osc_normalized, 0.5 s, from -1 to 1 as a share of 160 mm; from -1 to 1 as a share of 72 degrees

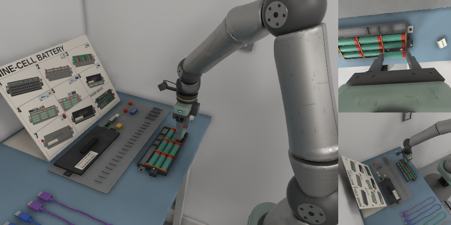R 411 -235 853, 0 0 -100, 1 -100 0, 64. Camera 229 458 1379, 27 -80 -54, -93 -37 8

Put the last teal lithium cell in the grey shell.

[0.003, -0.006, -0.029, 0.000, -0.002, -0.002, 0.00]
